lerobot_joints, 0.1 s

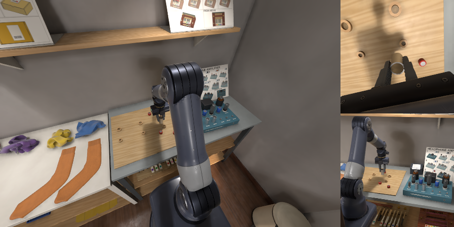R joints 2 37 85 1 58 -4, 528 -14 974, 0 1 -100, 3 -100 -1, 27. Torso joints 540. Base. Camera 16 123 1567, 65 -26 -72, -37 -93 0
{"j1.pos": 2.0, "j2.pos": 37.4, "j3.pos": 84.6, "j4.pos": 0.6, "j5.pos": 57.8, "j6.pos": -3.9, "grip.pos": 24, "t1.pos": 539.6, "forward.pos": 0.0, "left.pos": 0.0, "turn_left.pos": 0.0}

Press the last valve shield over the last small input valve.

{"j1.pos": 7.8, "j2.pos": 34.8, "j3.pos": 86.9, "j4.pos": 0.0, "j5.pos": 58.3, "j6.pos": -8.9, "grip.pos": 14, "t1.pos": 539.6, "forward.pos": 0.0, "left.pos": -0.1, "turn_left.pos": 0.0}
